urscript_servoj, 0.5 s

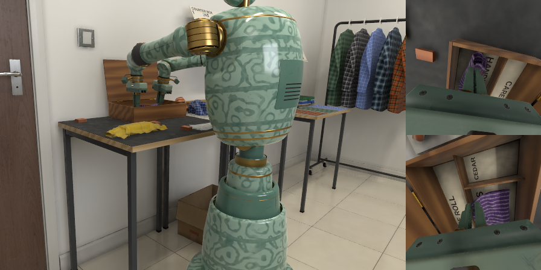R joints 91 6 -100 41 -116 79 105, 677 -104 868, 22 1 -98, -98 -1 -22, 8. L joints 87 5 -86 42 111 -101 -22, 625 89 872, 0 0 -100, 100 -1 0, 3. Torso joints 301. Base. Camera -647 1052 1094, 64 -74 -22, -75 -66 4
servoj([1.5935, 0.1010, -1.7536, 0.7122, -2.0268, 1.3747, 1.8274]) # right
rq_move(235) # right
servoj([1.5211, 0.0880, -1.5058, 0.7400, 1.9434, -1.7544, -0.3792]) # left
rq_move(249) # left
set_torso([0.301])
set_base([0.000, 0.000, 0.0000])

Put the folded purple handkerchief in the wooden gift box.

servoj([1.5694, 0.0815, -1.7485, 0.6700, -2.0436, 1.3156, 1.8406]) # right
rq_move(238) # right
servoj([1.5048, 0.0120, -1.4932, 0.5754, 1.9157, -1.7191, -0.4816]) # left
rq_move(245) # left
set_base([0.000, 0.000, 0.0001])
